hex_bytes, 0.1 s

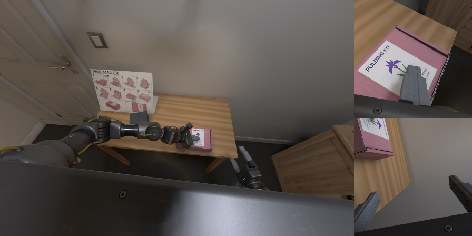R 295 611 178, -16 20 97, 2 -98 20, 110. L 120 689 300, 77 61 18, 23 0 -97, 0. Base. Head 6 57. Camera 1560, 0 84 54, 100 0 0

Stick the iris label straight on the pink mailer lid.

7DA8097F88008008000007C9824812800800800FF7800800800800800
